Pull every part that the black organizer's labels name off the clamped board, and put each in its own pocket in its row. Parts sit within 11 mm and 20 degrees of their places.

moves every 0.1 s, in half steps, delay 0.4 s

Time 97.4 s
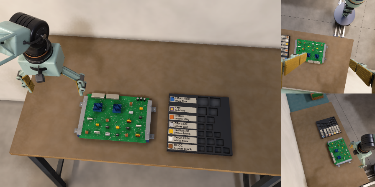C561 R422757396500600500400500507176e377626297

hold
B503500500
B511500500
B523500500
B534500500
B544499500
B552499500
B558500500
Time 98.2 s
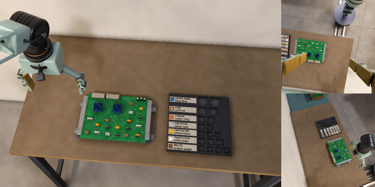C561 R423756398500600501400500507176e377625299

B561500500
B563499500
B562499500
B560500500
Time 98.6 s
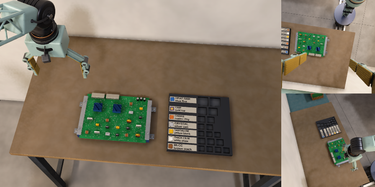C561 R424757421500600500400500507176e379625322

B554500500
B547499500
B538500500
B529500500
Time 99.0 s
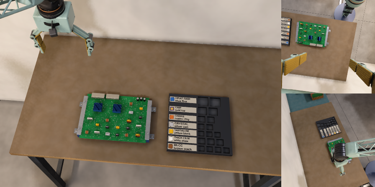C561 R426757445500600500400500507176e381625343

B518500501
hold
hold
hold
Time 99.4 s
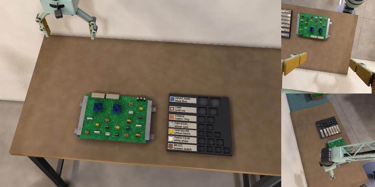C561 R428757464500600500400500507176e383626364

hold
hold
hold
R504504495500504500460
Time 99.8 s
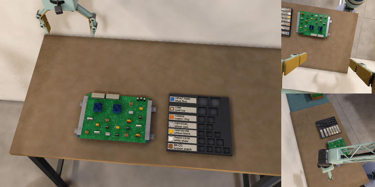C561 R428757466500600500400500507176e383626368

R509512489500510500460
R518522477500518500460
R527530468500526500460
R534536462500532500460
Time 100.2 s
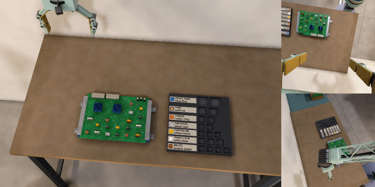C561 R428757467500600500400500508176e383626368

R535538458500534500460
R536540457500536500460
R537540455500536500460
R536542457501536498460
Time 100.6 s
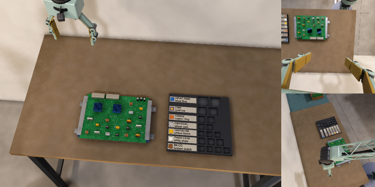C561 R432762461500600500403500523140e385625367

R536540457499536497460
R537540455498536499460
R538540456498536499460
R536542457499536497470
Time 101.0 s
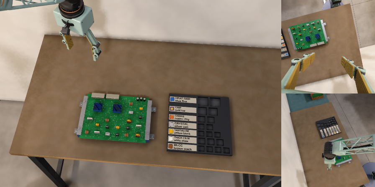C561 R440771452499600500412499548112e390625364

R535540458499536497500
R536542457500536500500
R538540457500536500500
R537540455499536497500
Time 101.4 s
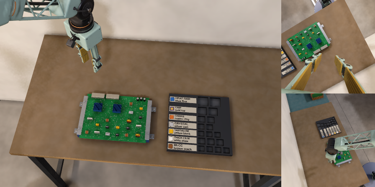C561 R448780443499600500429499570054e395626363

R536540457499536497500
R536542457498536499500
R536542457498536499500
R536540457499536497500
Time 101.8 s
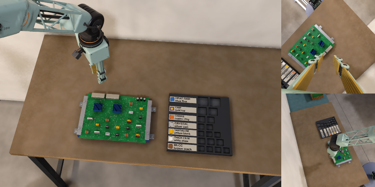C561 R457790433499600501454499589046e403628361

R536540457499534497500
R536542457499534497500
R532546459498532499500
R527550466499528497500
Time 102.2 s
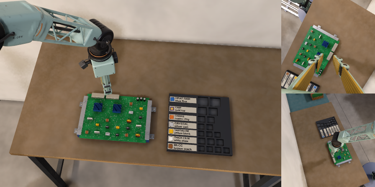C561 R464798424499600500476500597046e408631360

R521550476501520498500
R510544487501512498500
R504532495
R500516500
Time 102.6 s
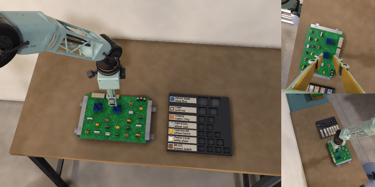C561 R471807415499600500501500600046e416634359

hold
hold
hold
hold
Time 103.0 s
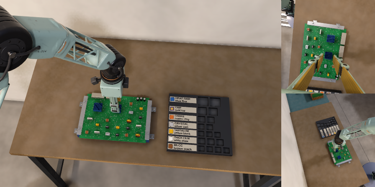C561 R473815413499600501508499600046e421638361

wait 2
R497512501
R497522503
R499526502
R500522500
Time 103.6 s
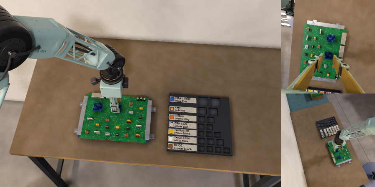C561 R473816413500600501508499600046e421638361

R500516500500500500500
R500512500
R500506500
hold
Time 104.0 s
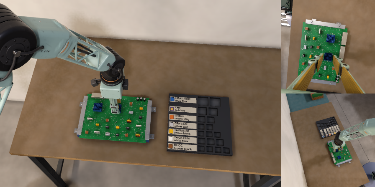C561 R473820413500600500508500600046e423640363

hold
R500500500500500500460
R500500500500500500460
R500500500500500500460
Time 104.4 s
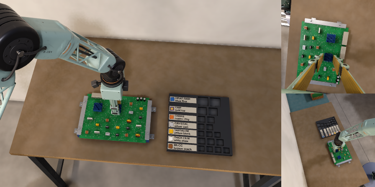C561 R473822413500600500508500600046e424642365

R500500500500500500460
R500500500500500500490
R500500500500500500490
R500498500500500500490
R500492500
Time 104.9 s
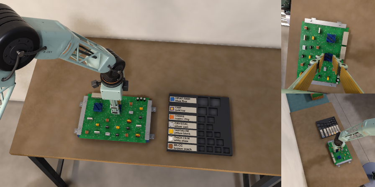C561 R473822413500600500508500600037e424642365

R502484501
R506468501
R516464503
R547474507
R579486510
R601498513
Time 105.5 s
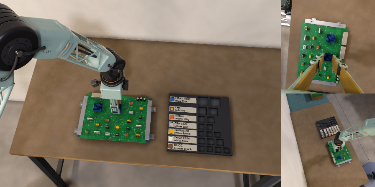C561 R473820413500600500508500600037e423641364

R609502514
R613506515
R616508514
R614506514
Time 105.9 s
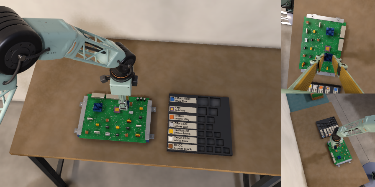C561 R485815415499600500508500600037e426641362

R614506514
R615506516
R615508516
R613508515
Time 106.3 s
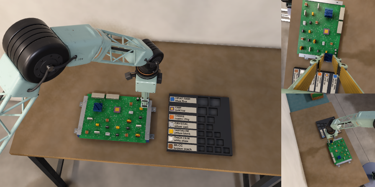C561 R511816419497600499508501600037e442655363

R614506514
R614506514
R616508514
R616510514
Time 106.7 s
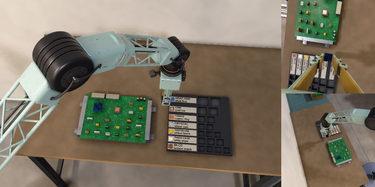C561 R535816422498600499508501600037e455670365

R610512517
R594520514
R574532510
R543536505
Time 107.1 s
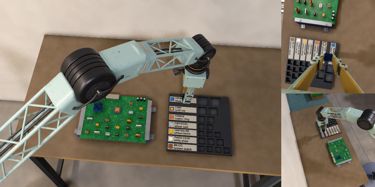C561 R556817424497600499508501600037e465684366

R518532503
R505518504
R501506503
hold
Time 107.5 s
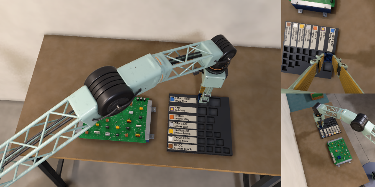C561 R575822427498600500508501600037e478711367

hold
hold
hold
hold
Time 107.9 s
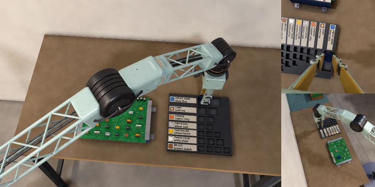C561 R575824427500600500508500600037e478711368

R499512502
R498524504
R498530504
R499524502
R500516500
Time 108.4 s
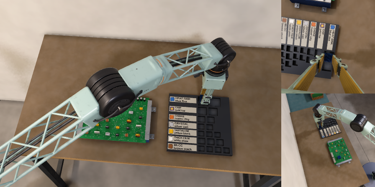C561 R575824427500600500508500600037e478711368

R500512500
R500506500
R500502500500500500510
R500500500500500500509
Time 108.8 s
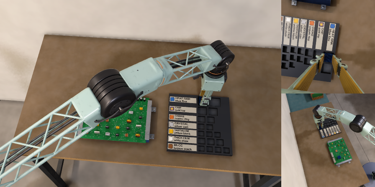C561 R575830428500600500508500600037e478714368

hold
hold
hold
R500488500
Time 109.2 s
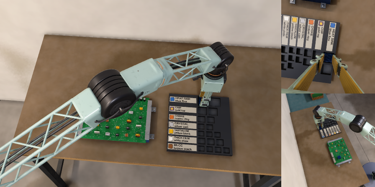C561 R575831428500600500508500600037e479715368

R497474501
R487456499
R473450497
R445456496
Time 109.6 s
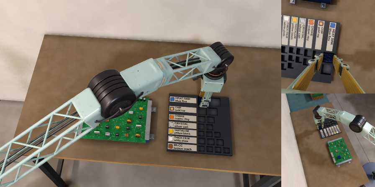C561 R575831428500600500508500600046e478714368

R418474493
R402484491
R396486488
R394490490
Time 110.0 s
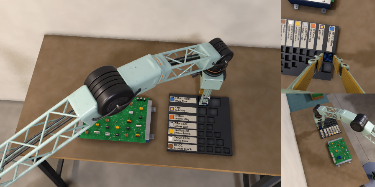C561 R572824427500600500508500600046e476706368

R393492491
R394492490
R394492490
R394492490
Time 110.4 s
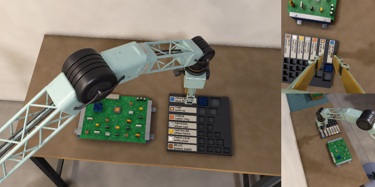C561 R550820425501600501508499600046e461678366

R394492490
R393492491
R395492490
R395494490
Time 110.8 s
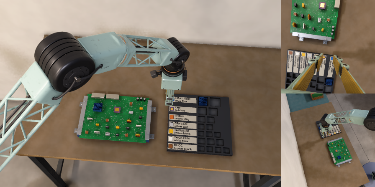C561 R530818423502600501508499600046e451666365

R395492490
R393492491
R393494491
R395494492
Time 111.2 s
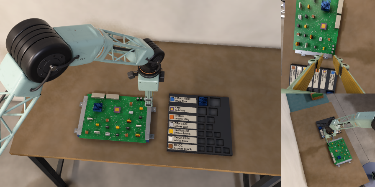C561 R507817421502600501508499600046e439653364

R397494491
R395492490
R397494491
R407498493
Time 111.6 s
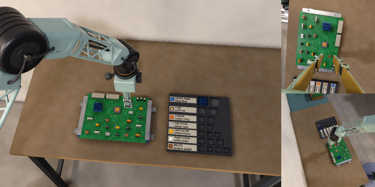C561 R484815419502600501508499600046e426643364

R424506494
R453514498
R478518500
R496514500
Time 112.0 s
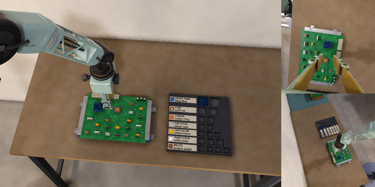C561 R462814416502600501508499600046e414635363

hold
R502500501
hold
hold
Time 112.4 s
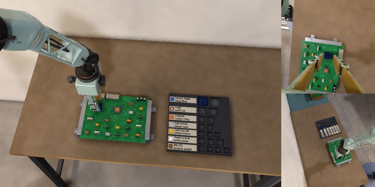C561 R450817415501600500508500600046e409634365

hold
R500514500
R500528500
R499530502
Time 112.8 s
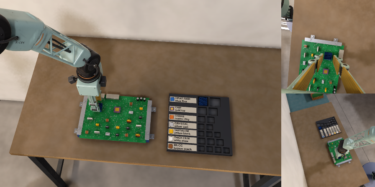C561 R451817415500600500508500600046e410634365

R498518499
R500506500
hold
hold
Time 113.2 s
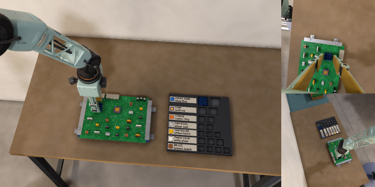C561 R451820415500600500508500600046e411636367

R500500500500500500460
R500500500500500500460
R500500500500500500460
R499500502501500498462
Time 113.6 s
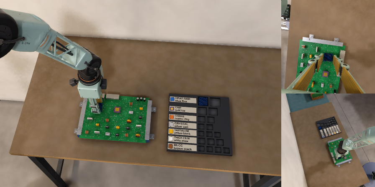C561 R450822416500600500508500600046e412637368

hold
hold
R501496503
R499488502
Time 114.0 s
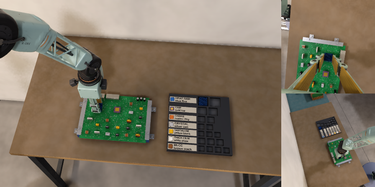C561 R450822415500600500508500600037e412637368

R503476503
R508464501
R532470503
R564480503
R591490506
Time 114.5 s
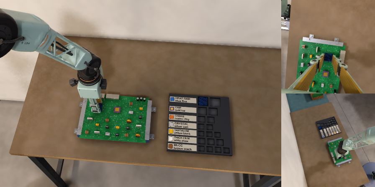C561 R450822415500600500508500600037e411637368

R605498508
R612504508502500496500
R614506507
R614504507
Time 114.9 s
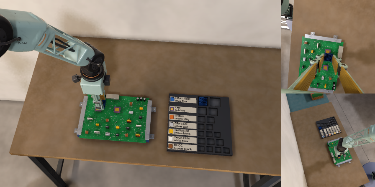C561 R460815416500600500508500600037e415636364

R613504509
R613504509502500494500
R613506509
R612504507503500493500
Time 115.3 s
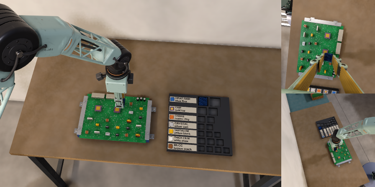C561 R480815418499600500508500600037e425642364

R613504509
R612504508
R613506509501502494500
R613506509
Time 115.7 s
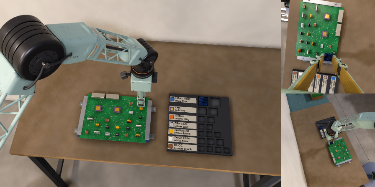C561 R504816420499600500508500600037e438652364

R613504509503500493500
R615506510
R615506510
R613506509
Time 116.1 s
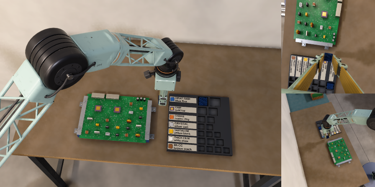C561 R528816422500600501508499600037e451664364

R613506509
R609506509503500493500
R598508509
R587506509
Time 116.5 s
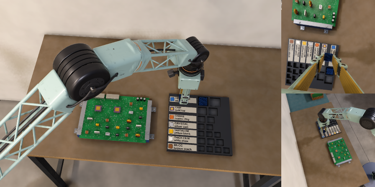C561 R553817423501600501508499600037e463680364

R577516509
R566526508
R545532506
R524534504
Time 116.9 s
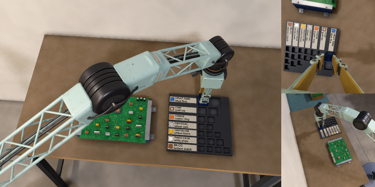C561 R575817425501600502508498600037e476703365

R509524504
R503512503500502496500
hold
R499498502501500498500
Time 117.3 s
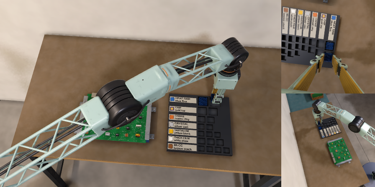C561 R589823426503600502508497600037e485730366

hold
hold
R500510500
R500528500
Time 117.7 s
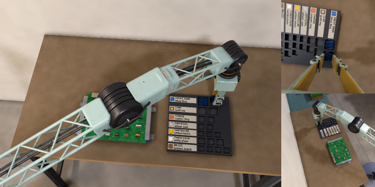C561 R590825426504600502509497600037e484728366

R499536502
R501526503
R502510501
R500502500501500498510
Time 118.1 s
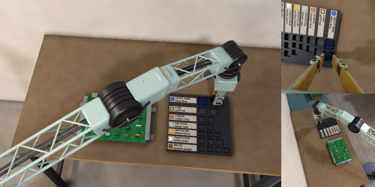C561 R590825426505600503508497600037e484728366

R500500500501500498509
hold
hold
hold
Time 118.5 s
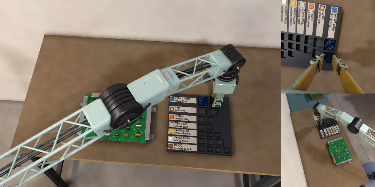C561 R590831427505600503508497600037e484730366

R500492500
R500480500
R492462499
R479450498499500502492
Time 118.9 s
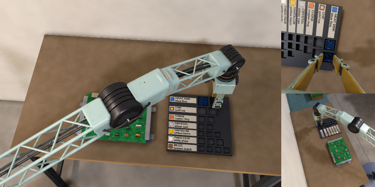C561 R590831427505600503508497600046e484729366

R458452495
R440472494
R425486492
R413490491
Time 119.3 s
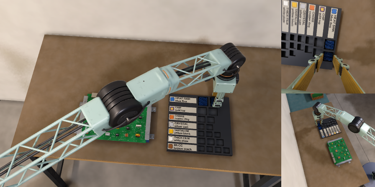C561 R589827427505600503508497600046e483726366

R401492488498500504500
R393492487
R390494488498500506500
R390494488
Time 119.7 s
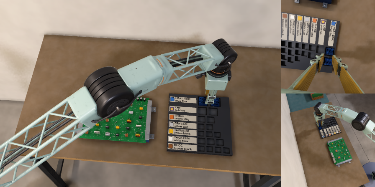C561 R578821426505600503508496600038e476703365

R392496489
R391496491497500507500
R390494488
R392496489495500507500
